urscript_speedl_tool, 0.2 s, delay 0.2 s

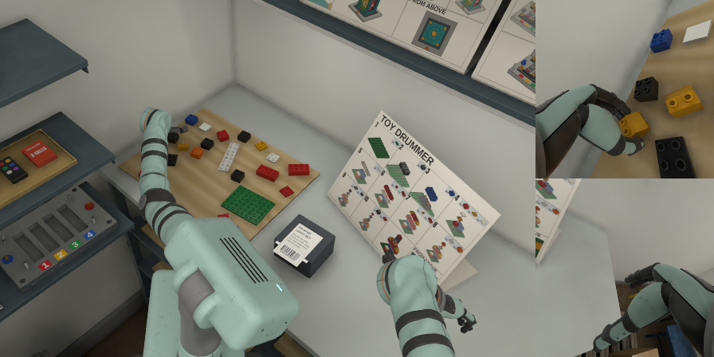R 320 869 450, 0 100 0, 100 0 6, 81, tips 13 -10 103, 18 89 104, 3 90 105. L -331 1112 1190, 0 100 0, 40 0 -92, 38, tips 12 -14 104, 18 -64 105, 3 -65 105. Base. Camera 1140, 1 73 69, 100 -1 0

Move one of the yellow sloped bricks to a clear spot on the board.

speedl(in_tool([0.000, 0.000, 0.000, 0.00, 0.00, 0.00]), a=5) # right
rq_move(0) # right
set_thumb([0.000, 0.000, 0.000]) # right
set_index([0.000, 0.000, 0.000]) # right
set_middle([0.000, 0.000, 0.000]) # right
speedl(in_tool([0.000, 0.000, 0.000, 0.00, 0.00, 0.00]), a=5) # left
rq_move(175) # left
set_thumb([0.000, -0.011, 0.000]) # left
set_index([0.000, 0.014, 0.000]) # left
set_middle([0.000, 0.008, 0.000]) # left
set_base([0.000, 0.000, 0.00])
